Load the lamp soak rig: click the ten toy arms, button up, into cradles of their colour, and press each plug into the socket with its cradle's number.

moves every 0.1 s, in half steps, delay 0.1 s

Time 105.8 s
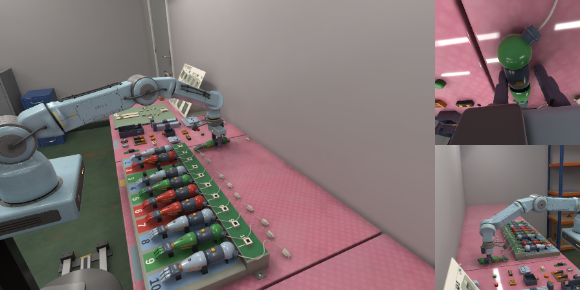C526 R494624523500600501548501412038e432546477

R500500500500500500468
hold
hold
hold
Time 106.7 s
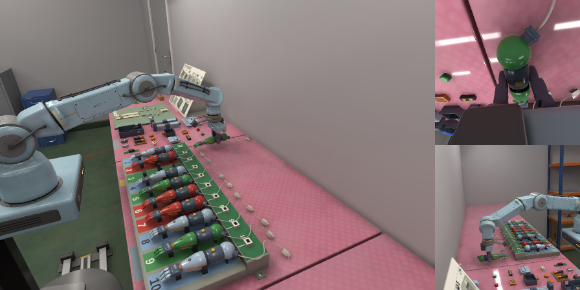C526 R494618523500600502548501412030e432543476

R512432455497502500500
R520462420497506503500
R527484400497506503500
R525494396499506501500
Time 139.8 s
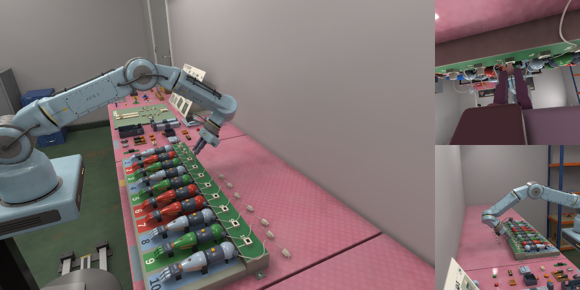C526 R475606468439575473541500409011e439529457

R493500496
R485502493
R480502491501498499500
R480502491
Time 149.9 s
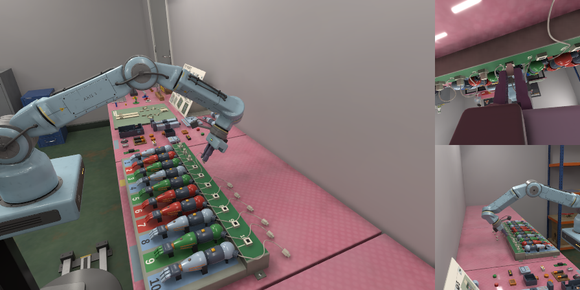C526 R484606454445580474536495407010e441527450

R490498498504492513500
R494500500501496507500
hold
hold
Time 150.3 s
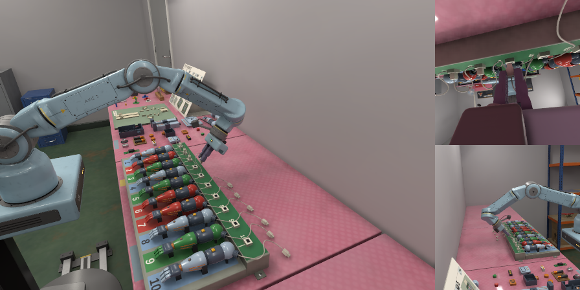C526 R482606454440575473541500409010e442530450

hold
R493500496
R485502493501500499500
R480500491
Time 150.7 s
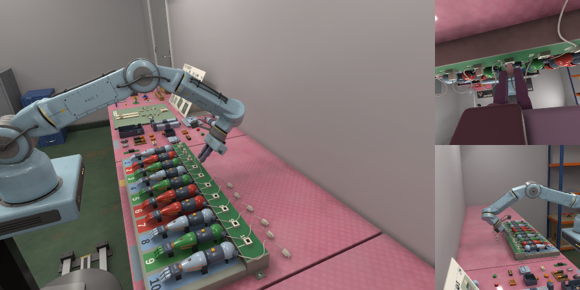C526 R481606453440575473541500409010e442529449

R479502490
R485504493499502499500
R490504496
R496506498500500500500
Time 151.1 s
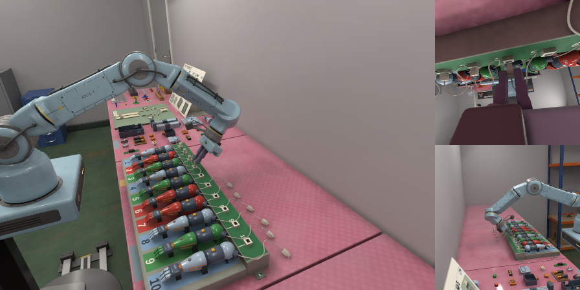C526 R477607451441576474540500408010e440524449

R499508499
R500510500
R500512500
R500514500
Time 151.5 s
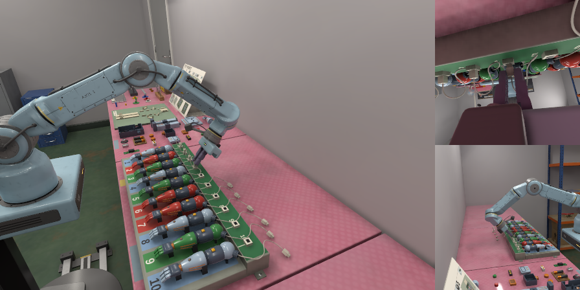C526 R477608451440576474540500408010e441524449

R499518499
R499522499
R497524497
R497520497
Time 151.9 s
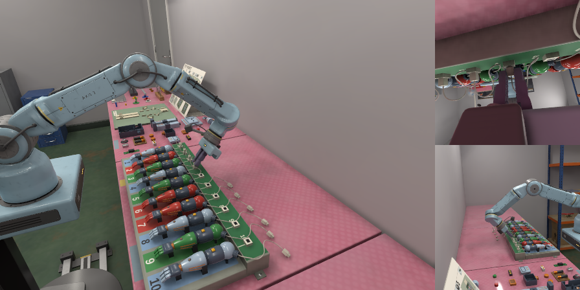C526 R476609451440576474540500408010e441525449

hold
hold
R499506499
R501498499
hold
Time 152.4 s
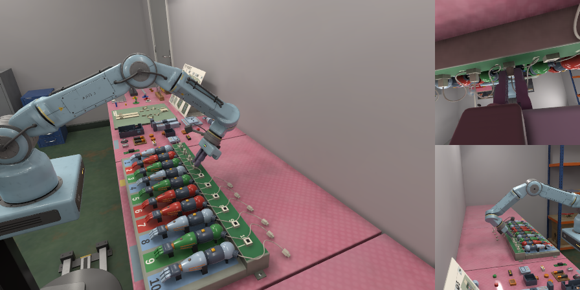C526 R476609451440576474540500409010e441525449

hold
R503496500500500500512
hold
R501498499
hold
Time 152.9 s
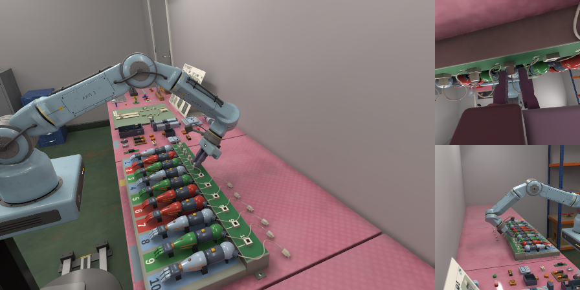C526 R477609451440576474540500408022e441525449

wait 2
R501498501
R501496504499500499500
R504492507502500493500
R508488509506500486500
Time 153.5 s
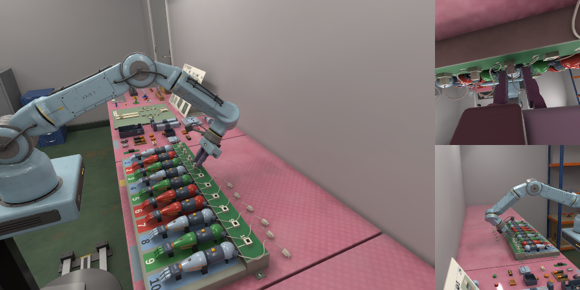C526 R477608452441577474540500408023e441525449

R515480507510500479500
R521474508512502472500
R525482503506510469500
R527496496499516470500
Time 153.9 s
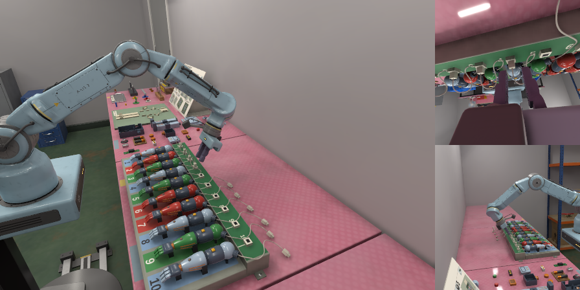C526 R481604453455587480539499408023e437517448

R528508492494520470500
R527510491492524472500
R526510489491526473500
R527510488491526473500
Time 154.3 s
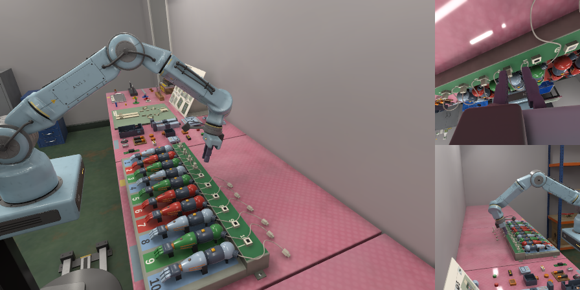C526 R487605451472594482522487403023e434512448

R527510488491524473500
R527510488489524474500
R527510488489524474500
R527510488491524473500
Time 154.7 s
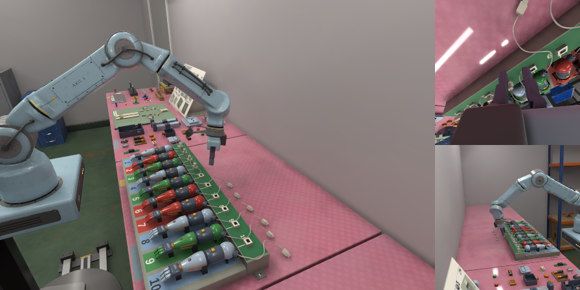C526 R493608449487597478500478403023e432512452

R529510487491526473500
R527510488491526473500
R527512488491524473500
R526512487491524473500
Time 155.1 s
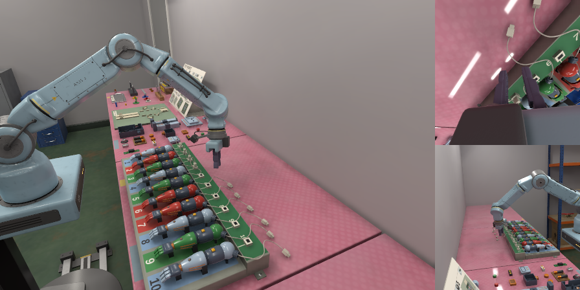C526 R499610446503596471475473407023e431513457

R526512487491524473500
R526512487491524473500
R526512487491526473500
R526512487491526473500
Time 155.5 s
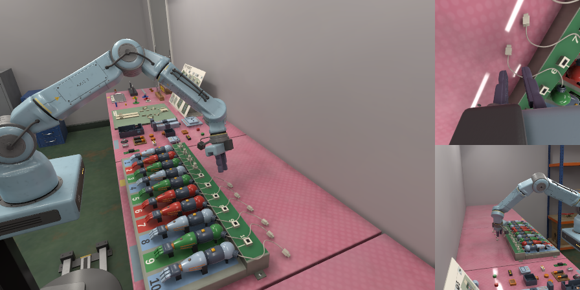C526 R504612443516592463453474416023e430518464

R524512488489524474500
R523512489491522476500
R517508492493516481500
R510504493497510489500
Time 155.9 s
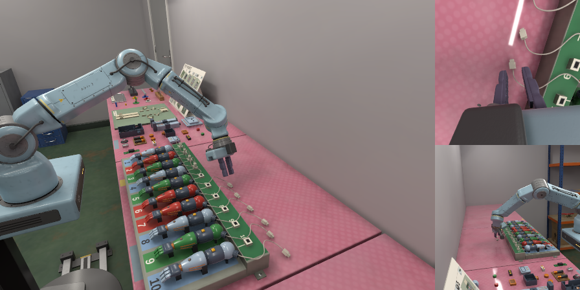C526 R510615440525585453435479427023e429526472

R504502496497504494500
R501502499499502499500
hold
R500500500
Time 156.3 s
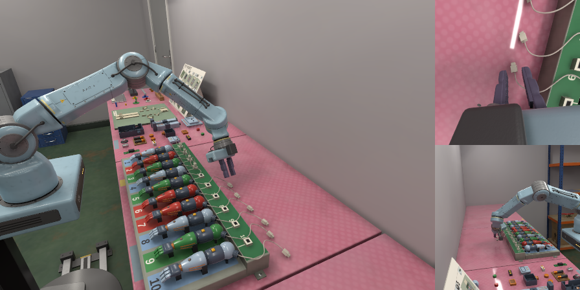C526 R511615439526583451431480430023e428529474

hold
hold
hold
R500502500
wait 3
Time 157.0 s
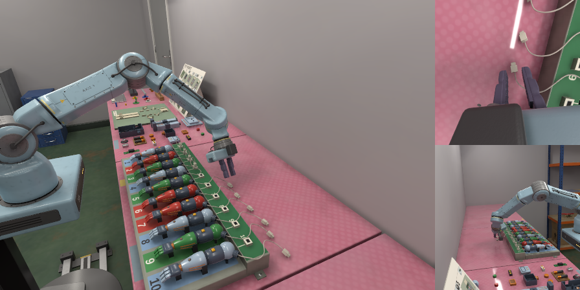C526 R510616439526583451431480430023e428529474

R496518496
R493534493499502499500
R493536493
R494526494
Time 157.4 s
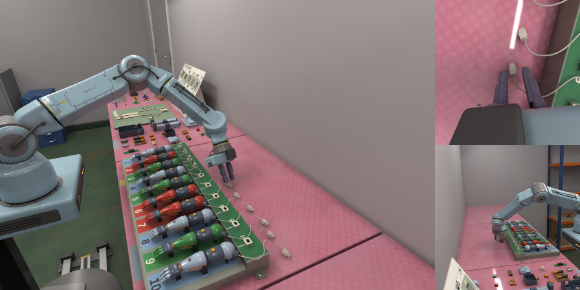C526 R510620438526583450431480431023e429532474

R494516494
hold
hold
R500500500500500500477
hold
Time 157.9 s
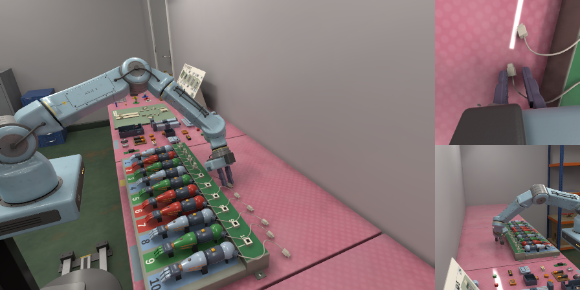C526 R509623437526583450431480431023e429534475

hold
hold
hold
hold
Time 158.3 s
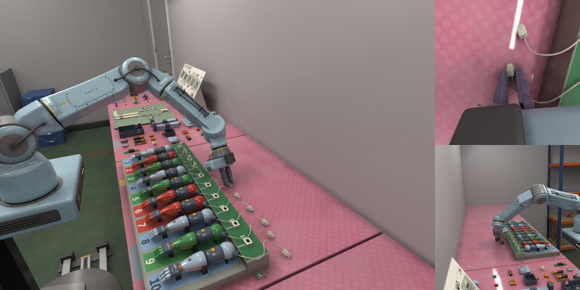C526 R509623437526583450431480431011e429534475

hold
hold
R503482503
R504466507501498504500
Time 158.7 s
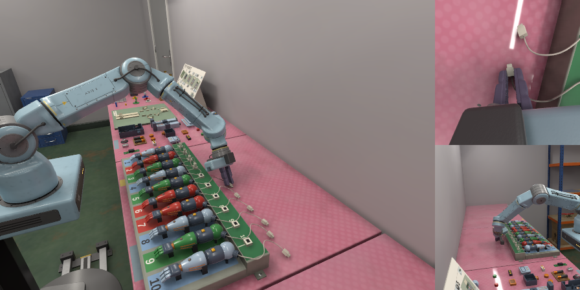C526 R509623437526583450431480431011e429534475

R498462507504492513500
R496472504507486521500
R493478504508484526500
R490482504508482528500
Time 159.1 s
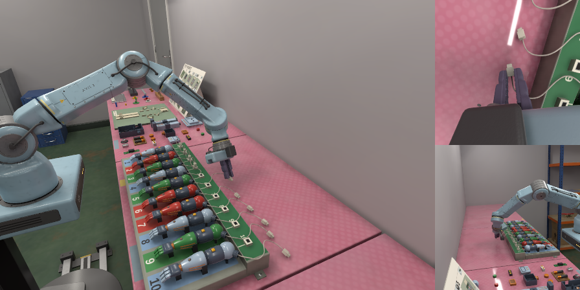C526 R509616439521586454437476426011e430527471

R487486504509480530500
R489486503509480530500
R489486503509482530500
R489484503508482528500
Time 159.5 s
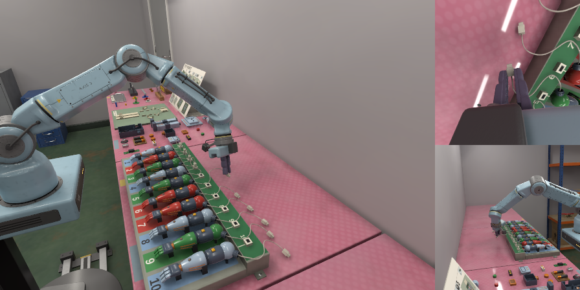C526 R506613440508592462454470417011e433522461

R487486501509482527500
R487486501511480529500
R487486501509480530500
R487488501508482528500
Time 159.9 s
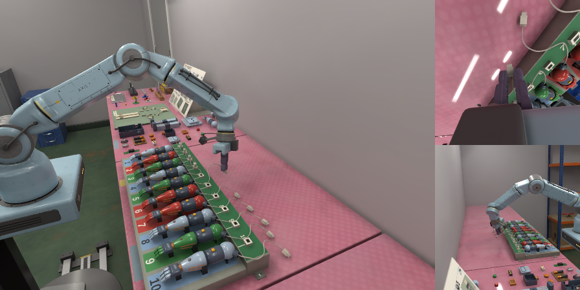C526 R503609440492595469474468409011e436520454

R484492501508482528500
R483494500509482530500
R482496498509482530500
R480498497508482528500
